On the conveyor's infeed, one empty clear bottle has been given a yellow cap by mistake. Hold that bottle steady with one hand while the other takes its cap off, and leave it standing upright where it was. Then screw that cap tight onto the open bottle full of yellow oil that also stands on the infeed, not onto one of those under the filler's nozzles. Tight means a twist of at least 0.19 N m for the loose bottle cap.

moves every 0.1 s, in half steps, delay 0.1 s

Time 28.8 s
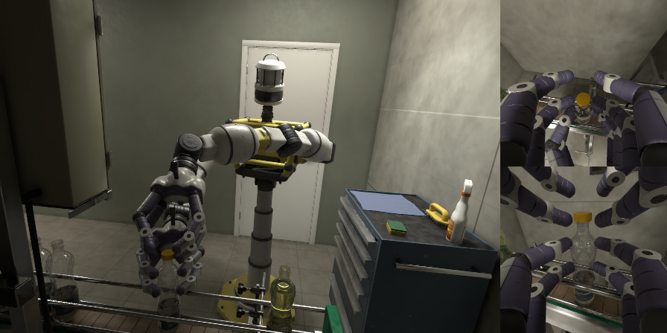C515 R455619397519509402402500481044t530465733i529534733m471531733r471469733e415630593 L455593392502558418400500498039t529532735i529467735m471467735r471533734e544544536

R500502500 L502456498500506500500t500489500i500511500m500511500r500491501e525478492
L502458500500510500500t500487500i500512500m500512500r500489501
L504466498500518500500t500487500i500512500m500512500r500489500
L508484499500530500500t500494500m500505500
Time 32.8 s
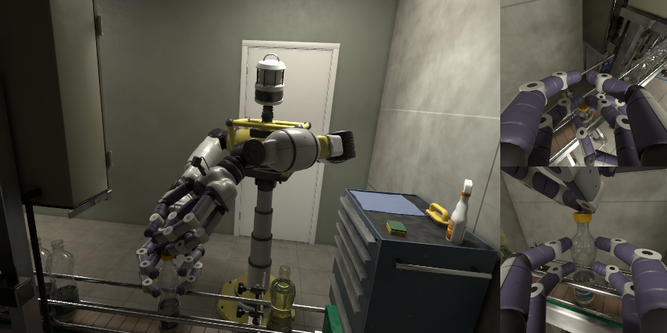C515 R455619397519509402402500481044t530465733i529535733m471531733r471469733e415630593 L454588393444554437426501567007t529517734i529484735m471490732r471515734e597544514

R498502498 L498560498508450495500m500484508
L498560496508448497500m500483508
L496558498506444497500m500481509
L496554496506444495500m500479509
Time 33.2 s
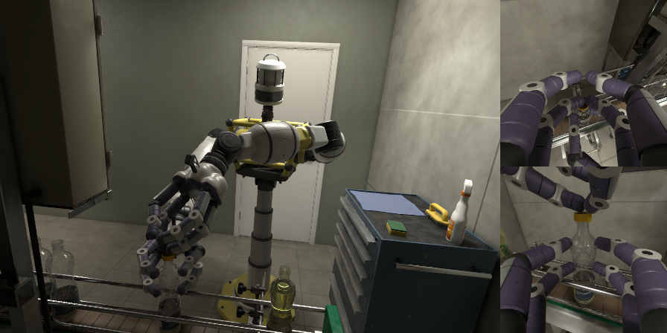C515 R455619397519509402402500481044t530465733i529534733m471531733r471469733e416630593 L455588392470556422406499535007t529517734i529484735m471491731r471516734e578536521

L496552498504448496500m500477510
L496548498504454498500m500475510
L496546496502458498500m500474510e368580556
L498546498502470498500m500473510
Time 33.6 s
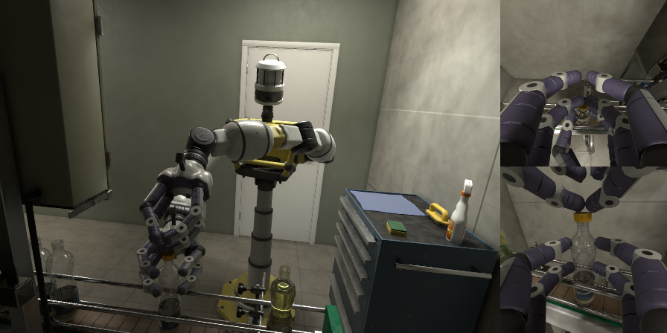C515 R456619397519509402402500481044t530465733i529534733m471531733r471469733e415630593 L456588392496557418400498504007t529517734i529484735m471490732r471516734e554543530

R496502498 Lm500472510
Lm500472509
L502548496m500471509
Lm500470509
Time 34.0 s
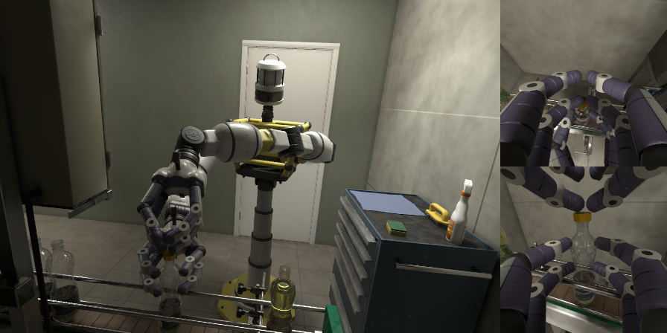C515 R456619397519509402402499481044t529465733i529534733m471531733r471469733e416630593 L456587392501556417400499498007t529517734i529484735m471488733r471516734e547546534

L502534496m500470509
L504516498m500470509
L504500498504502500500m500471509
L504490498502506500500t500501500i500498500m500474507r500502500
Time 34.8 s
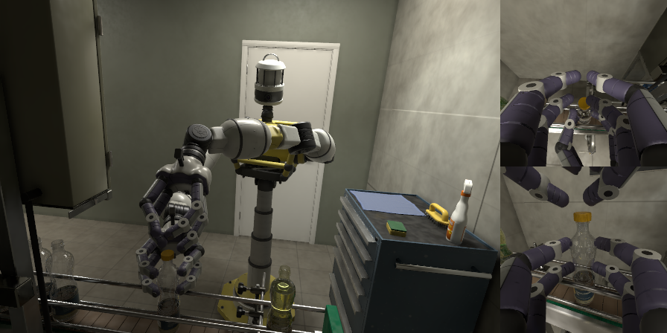C515 R455619397519509402402500481044t530465733i529534733m471530733r471469733e415630593 L456585393488556418401501515010t529518734i529482735m471475737r471518734e566537526

L525500510504556502500m500507497e662474448
L523500510506558501500e651498457
L523498508506558501500
L521498508504556502500
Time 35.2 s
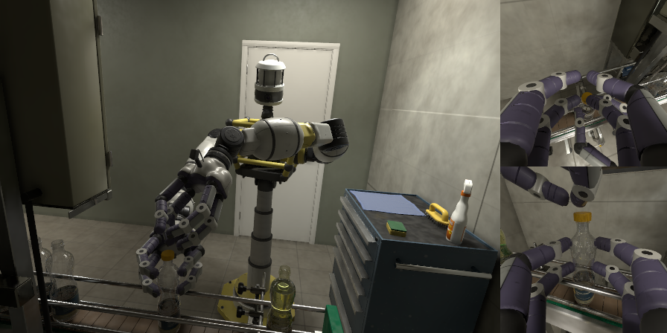C515 R455619397519509402402500481044t530465733i529534733m471530733r471469733e415630593 L459585395463557427412502547010t529518734i529482735m471481735r471518734e589533519

L521498508504554502500
L519498506502550504500
L516498503502546504500
L514500503502540502500
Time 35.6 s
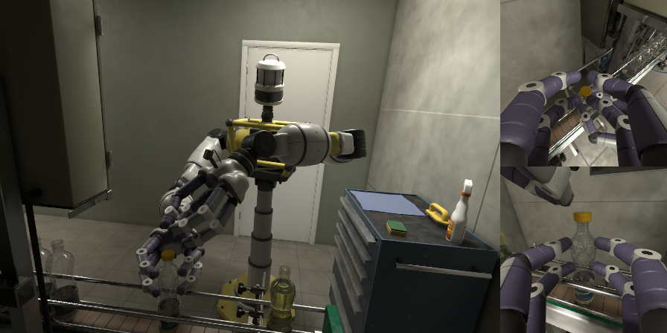C515 R455619397519509402402500481044t530465733i529534733m471530733r471469733e415630593 L462584398437558448436501577010t529518734i529482735m471482734r471518734e610544512

L510500501500532502500
L506500501500520504500
hold
hold
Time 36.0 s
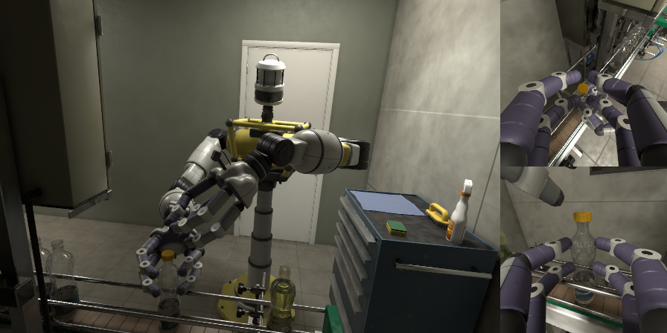C515 R455619397519509402402500481044t530465733i529534733m471530733r471469733e415630593 L464584399429557459450500586010t529518734i529482735m471482734r471518734e612551511

hold
hold
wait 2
L500502498
hold
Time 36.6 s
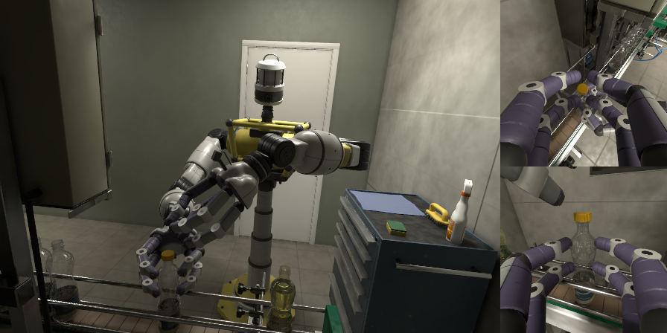C515 R455619397519509402402500481044t530465733i529534733m471530733r471469734e415630593 L463584399429557458449500586010t529518734i529482735m471482734r471518734e612551511

hold
hold
L472502482
L449504466
L443510469
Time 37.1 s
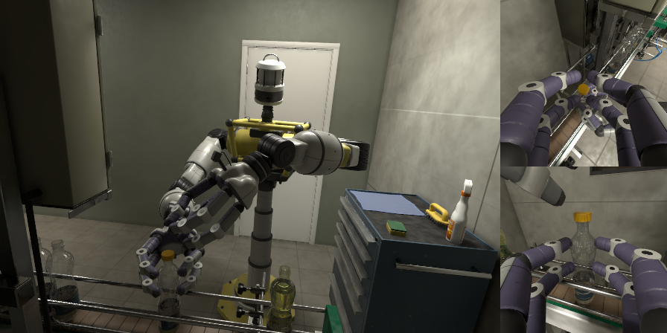C515 R456619397519509402402500481044t530465733i529534733m471530733r471469733e415630593 L461584397429557459450500587010t529518734i529482735m471482734r471518734e603553511

L462514477500496498500
L485516487
R500504498 L495528492
L498538496
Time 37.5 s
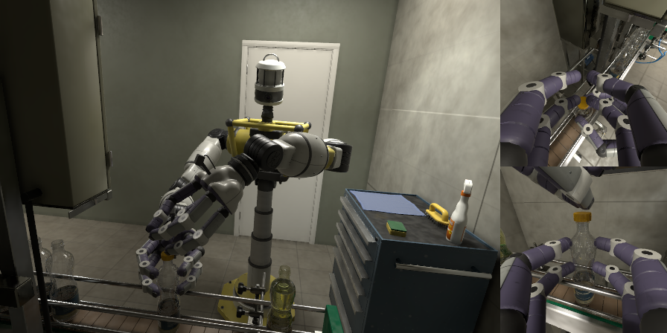C515 R455619397519509402402500481044t530465733i529534733m471530733r471469733e415630593 L454587393430558459449500586010t529518734i529482735m471482734r471518734e594555512

R500506496 L500538496
R497508494 L498552496
R497510494 L497564494m500500501
R497510492 L497574494r500499501
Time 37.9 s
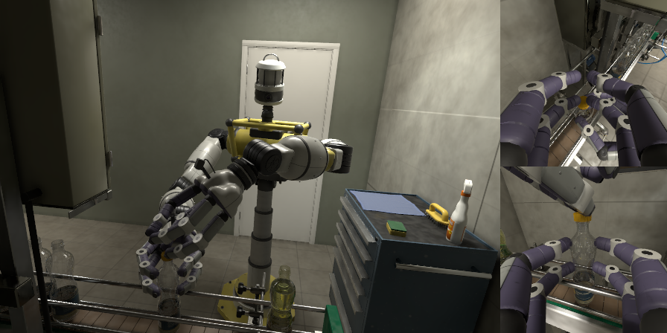C515 R455619397519508402402500481044t530465733i529534733m471530733r471469733e415629593 L454588393429556457449501586010t529518734i529482735m471482733r471518734e595556512

L497580492m500500502
R497512492 L495582492r500499502
hold
R497510492 L497510492500500500500t500501500i500499500m500499502r500500502
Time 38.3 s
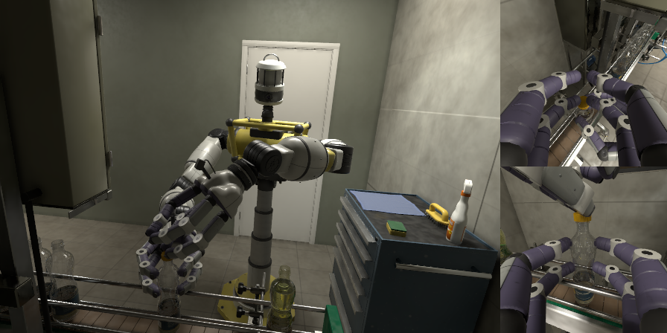C515 R455619397519508402402500481044t530465733i529534733m471530733r471469733e416629593 L454588393429556457448501586010t529518734i529482735m471482733r471518734e595556512

Lm500499502
R497510494 Lm500499502
hold
L498514496m500499501
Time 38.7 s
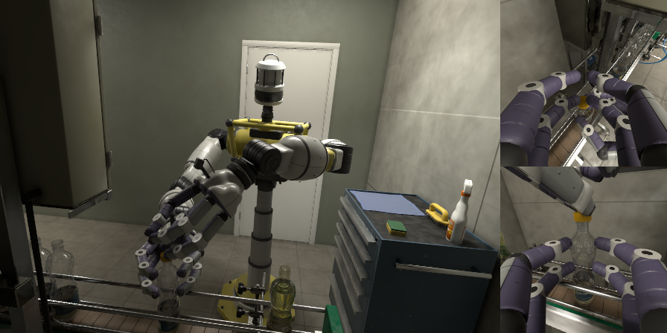C515 R455619396519508402402500481044t530465733i529534733m471530733r471469734e415629592 L454588393430556457449502586011t529519735i529481735m471481735r471518735e595556512

L498516496502500500500r500501500
L498524496504500500500m500499500
L498534496506502497500
L498544496506500497500
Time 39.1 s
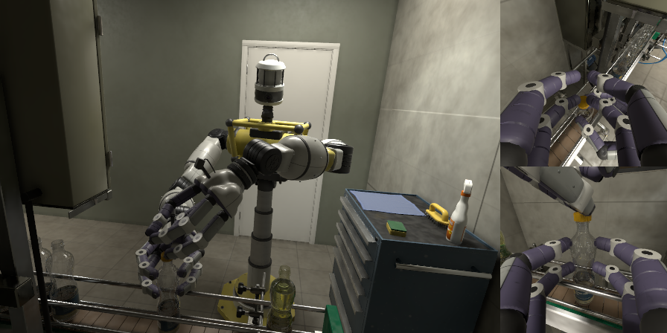C515 R455619396519508402402500481044t530465733i529534733m471530733r471469734e416629593 L454588392430557457448500586011t529519734i529481735m471482735r471519735e594556512

L496554496506496497500
L498560496504486498500
L496566496504478498500m500499501
L496572496506470495500
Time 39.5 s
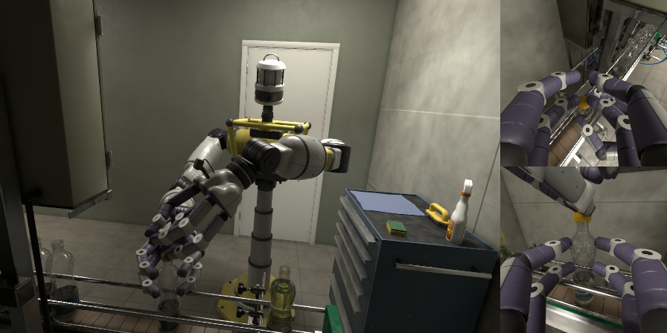C515 R455619396519508402402500481044t530465733i529534733m471530733r471469733e416629593 L454588392431557455445500584012t529519734i529481735m471481734r471518734e594555512

L496574496506462495500
L495578494506458497500
L495578494506456497500r500502502
L495580494506456497500
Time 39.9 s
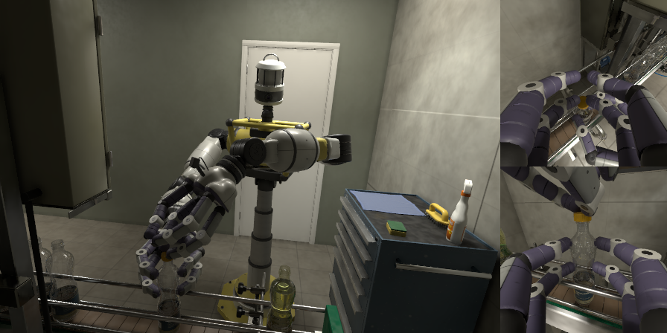C515 R455619396519508402402500481044t530465733i529534733m471530733r471469733e415628592 L454589392446558439425500566012t529519734i529481735m471481734r471518733e592543515

Ri501472490m501472490 L494578495506456495500r500502503
L495576494504454496500
L495572494504454498500r500502503
L495564494502454498500m500499502r500502503
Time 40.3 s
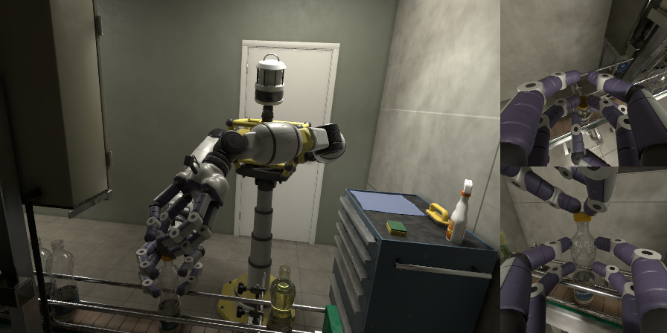C515 R455619397519508402402500481044t530465733i529534733m471531733r471469733e415629593 L455589392466559426409500541012t529519734i529481735m471481734r471519734e578538520

L495558494502456498500
L494552495500456498500
L494546497500458496500m500499503
L496544496498462496500
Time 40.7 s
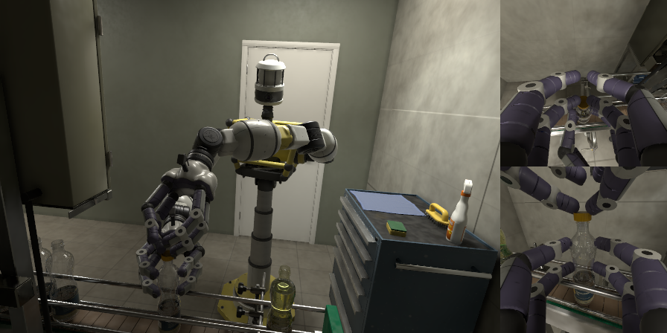C515 R455619396519509402402500481044t530465733i529534733m471531733r471469733e415629593 L456588391488559420401499514012t529519734i529481735m471482734r471519735e557541529

L496542496498468496500m500498502
L496542496498478498500
hold
L498542496r500501501
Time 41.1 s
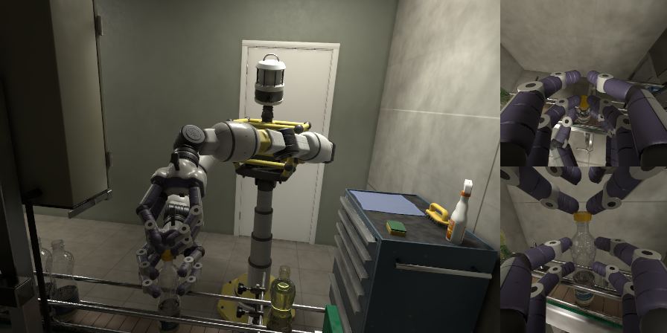C515 R455619396519509402402500481044t530465733i529534733m471531733r471469733e415629593 L456588391503560420400500497012t529519734i529481735m471482735r471519735e539550539

Lm500497501
hold
Lr500500501
R498508496 L498530498500500498500
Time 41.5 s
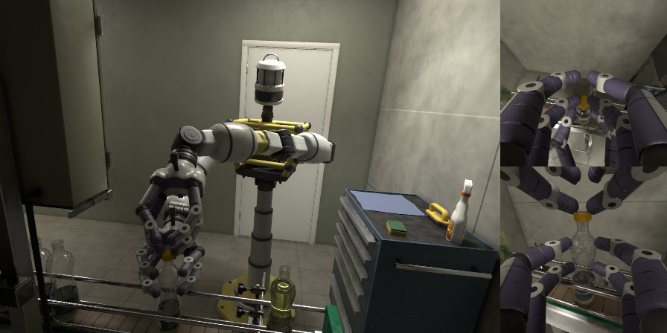C515 R455619397519509402402500481044t530465733i529534733m471531733r471469733e415629593 L456588392503558419400500496012t529519734i529481735m471482735r471519735e539550539

R498506498i501472489m501472489r501527490 L500512498498500500500t500502500i500498500m500494501r500503501
R498504500 L502500500498502500500t500514500i500486500m500481501r500516501
R498502502 L502486500500506500500t500515500i500485500m500477500r500521500
R500500502 L500482498498516500500t500511500m500484500r500521500
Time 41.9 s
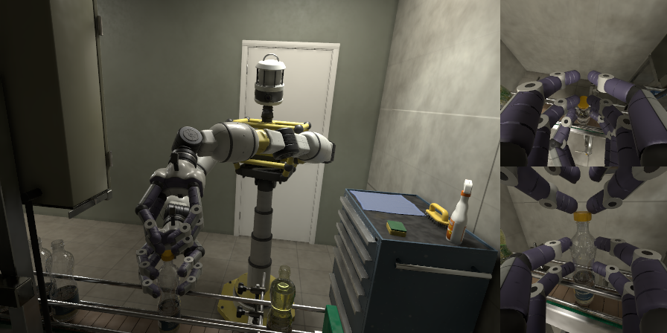C515 R455619397519509402402500481044t530465733i529534733m471530733r471469734e415630593 L456588392503557418400500497026t529527735i529474735m471471736r471526736e545546535

R500500502 L502486500498526500500m500498499r500506499
L506498499498536500500m500504499r500497499e624430451
L506502499498548502500
L506502501498558504500m500503500
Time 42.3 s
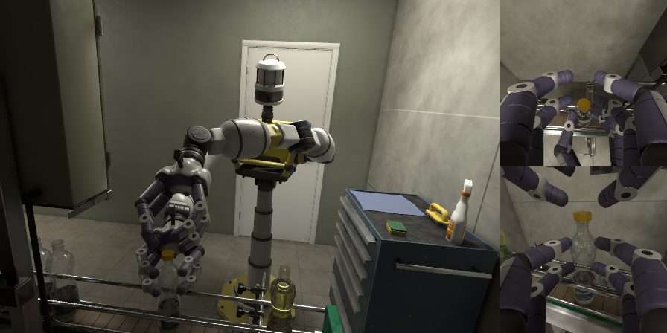C515 R455619397519509402402500481044t530465733i529534733m471530733r471469734e415630593 L455585391488554417401502515042t529534735i529466735m471464735r471537735e567533526

L510502503498564504500r500498500
L508502499498562504500
L504506502499556506500
L504510500499548506500
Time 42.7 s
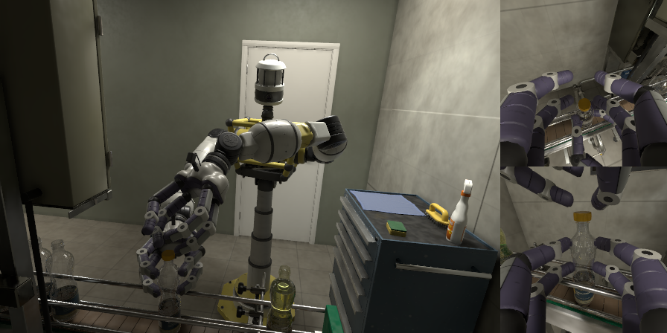C515 R455619397519509402402500481044t530465733i529534733m471530733r471469734e415630593 L455586392455552427415502553042t529534735i529466735m471466735r471534734e593534517

L506514497499544506500
L504512498499540506500
R500500500 L504512498499538506500
L504512496499536506500e528602477
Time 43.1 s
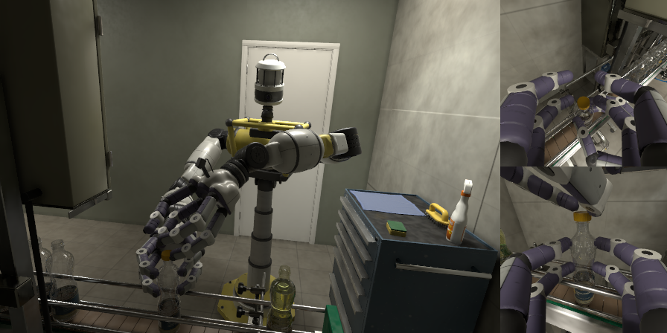C515 R455619397519509402402500481044t530465733i529534733m471530733r471469734e415630593 L454588393437550440432501573042t529534735i529466735m471466735r471534734e603542513

L503512494499536506500e510618481
L505514492499536506500e489620489
L505514492499536508500e468600497
L505516494499536508500t500495500i500506500m500505500r500495500e448574503
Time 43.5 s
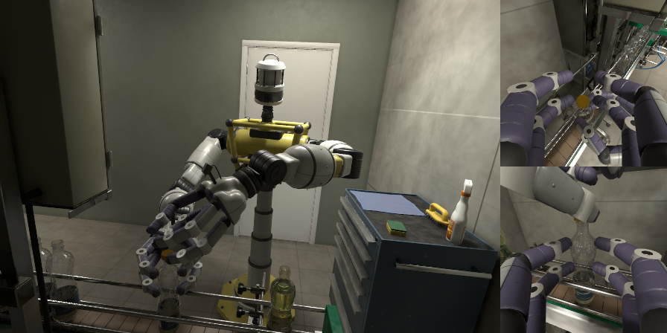C515 R455619397519509402402500481044t530465733i529534733m471530733r471469734e415630593 L455590394422548461455501590042t529534735i529466735m471466735r471534734e602567510

L503514494499532508500e425540511
L500512496499526506500t500495500m500505500r500495500
L496504500498514504500t500495500i500505500m500505500r500495500
Lt500498499i500504499m500503499r500497499
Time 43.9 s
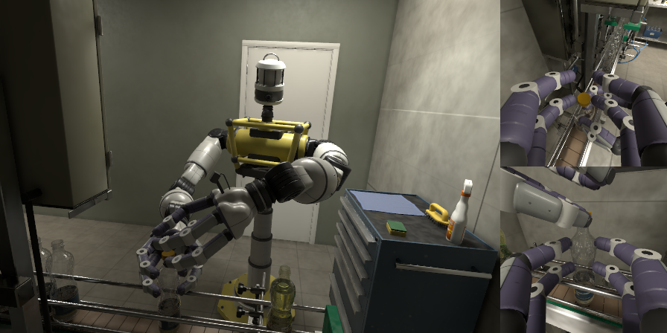C515 R455619397519509402402500481044t530465733i529534733m471530733r471469734e416629593 L455591394413544479476500597031t529528735i529472735m471471735r471529734e588571512

R500502500 Lt500491497i500514495m500514495r500487496
Lt500485494i500523491m500524491r500477491
Lt500484494i500523491m500526490r500474490
Lt500492497i500512495m500523491r500477491
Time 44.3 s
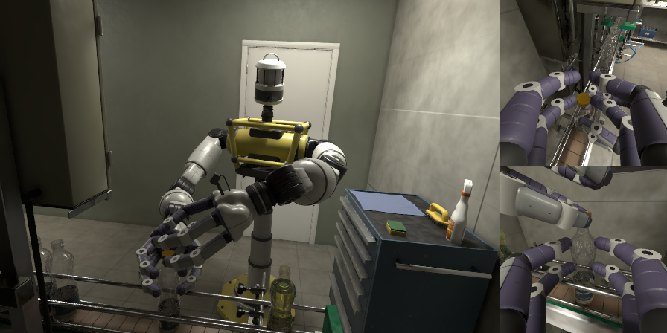C515 R455619397519509402402500481044t530465733i529534733m471530733r471469734e415630593 L455592394413544478476500597008t529519731i529485730m471474734r471526734e588571512

L500500498500496500500t500511505i500483507m500500501r500499501
L500500498500486500500
L500500500500476500500r500498501
L500500504500470500500e589492484
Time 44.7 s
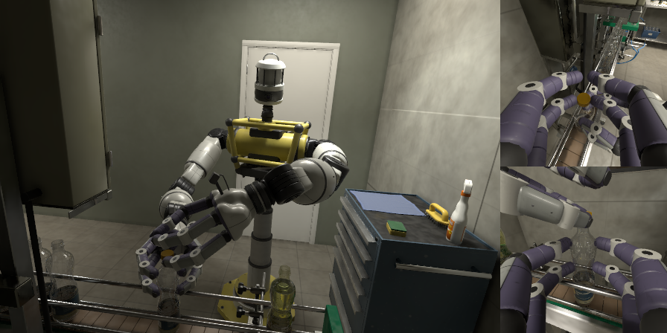C515 R455619397519509402402500481044t530465733i529534733m471530733r471469733e415629593 L455592393415544473470500595019t529523734i529478734m471473735r471528735e597573510

L498500504498468500500m500502500r500495499
L499500506498468500500r500495499
L498498504500470502500r500495499
L498500504500472502500m500503499r500495499e514428503
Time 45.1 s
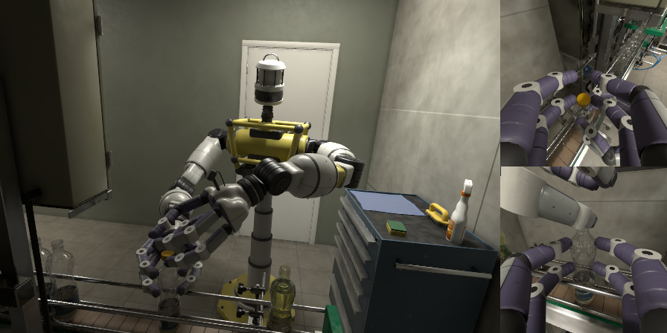C515 R455619397519509402402500481044t530465733i529534733m471530733r471469734e415630593 L455592393422544455450501587024t529525734i529475735m471473735r471527735e608567509

L498500502500474500500r500495499
L498500504502474498500m500504499r500494498e487424511
L498500502502472498500
L498500502502470498500m500505499
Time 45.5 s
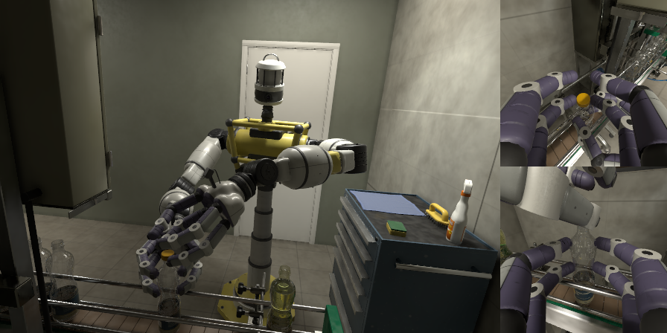C515 R455619397519509402402500481044t530465733i529534733m471530733r471469734e415630593 L455592393433543439433500574024t529525735i529475735m471473736r471526735e608550511

L498500502502468500500m500505498r500494498
Ri501472490m501473490r501527491 L496500500500462500500m500506498
L496500500500454498500e427484514
L492498503500448498500m500506498
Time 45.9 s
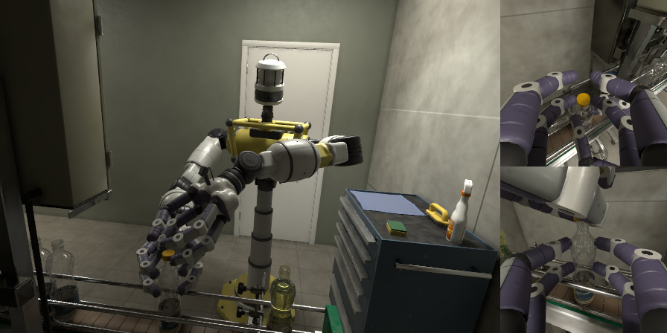C515 R456619397519509402402500481044t530465733i529534733m471530733r471469734e415630593 L456592393450543425417499556024t529525735i529475735m471473735r471526735e599546513

L492498503500444498500r500493498
L494498501500444498500m500507498
L494498501500444498500
L494498503500446498500
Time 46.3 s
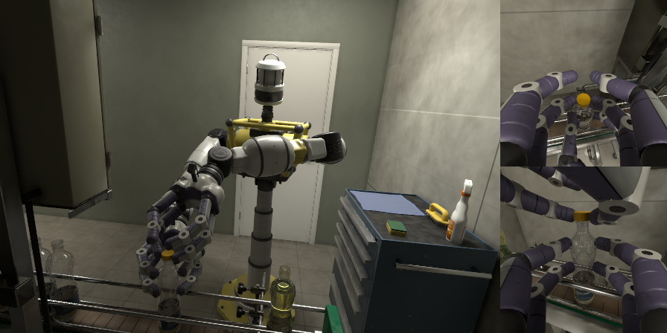C515 R455619397519509402402500481044t530465733i529534733m471530733r471469734e415629593 L456592393480544413403499523024t529525735i529475735m471474735r471526735e575547519

L494500503498452498500m500508497r500492498
Ri501472490m501473490r501527490 L496500502498460498500
L498500502498468498500t500501500i500499500m500507497r500493498
L500500504498480498500t500509500i500491500m500498498r500502498
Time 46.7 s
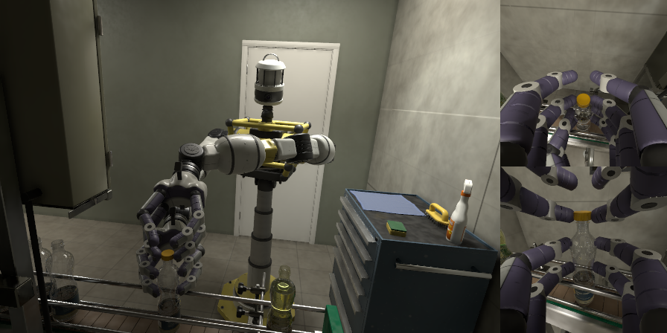C515 R455619397519509402402500481044t530465733i529534733m471530733r471469734e415629593 L456592392506545411400500493024t529525735i529475735m471474735r471526735e548553532

Lm500497498r500503498
L504502502498500500500m500496498r500504498
L502506500500506500500m500495500r500504499
L502504498500516500500m500495501r500504500
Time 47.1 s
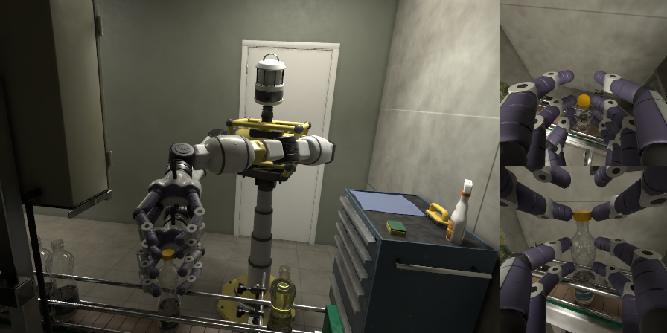C515 R455619397519509402402500481044t530465733i529534733m471530733r471469734e415630593 L456591393511544411401500487040t529533735i529467735m471471733r471529733e545554534

L504502498500528500500m500497502r500503502
L508500499502538500500e635450438
L508500497504548500500r500501501e650452443
L506502499504558502500e656464442
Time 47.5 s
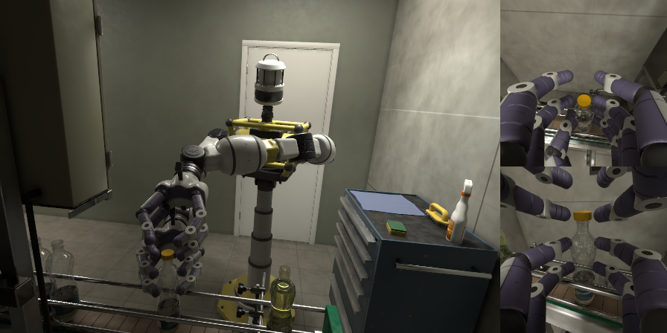C515 R455619397519509402402500481044t530465733i529534733m471530733r471469734e415630593 L456592393493542410400501508042t529534735i529466735m471466735r471533735e570546522

L510502497504564502500
L510500497504566502500
L506498497504560502500
L504500500504552502500
